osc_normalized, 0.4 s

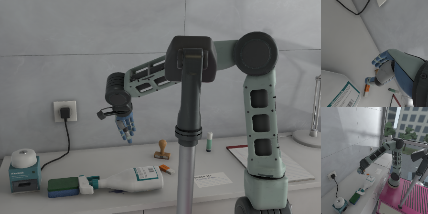R 620 262 940, -14 -31 -94, 98 9 -18, 41, tips 12 13 105, 18 66 106, 3 66 106, -11 67 102, -23 68 92. Camera -467 427 1441, 91 -24 -33, -24 -97 2

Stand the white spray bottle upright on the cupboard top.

[-0.375, 0.383, -0.246, -0.407, -0.154, 0.008, -0.02, 0.000, 0.000, 0.000, 0.000, 0.000, 0.000, 0.000, 0.000, 0.000, 0.000, 0.000, 0.000, 0.000, 0.000, 0.000]
